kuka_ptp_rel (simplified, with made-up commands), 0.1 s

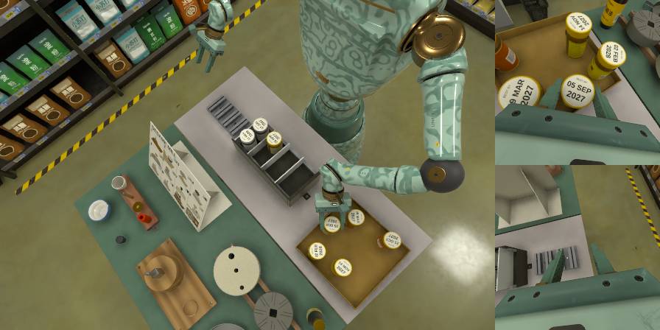R joints 34 86 -60 132 44 -58 -96, 410 -366 217, 64 0 -77, 1 -100 0, 50. L joints 69 51 -110 102 52 -95 -24, 456 381 90, 43 52 -74, 77 -64 0, 55. Torso joints 431. Base. Camera 656 395 1173, -11 -33 -94, -76 64 -13

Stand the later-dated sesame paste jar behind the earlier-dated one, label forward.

R: PTP_REL {A1 0.07, A2 0.07, A3 0.05, A4 0.11, A5 0.14, A6 -0.10, A7 0.00}
L: PTP_REL {A1 1.03, A2 -0.08, A3 -1.09, A4 0.28, A5 0.43, A6 0.08, A7 0.42}
L: GRIP(48.2)
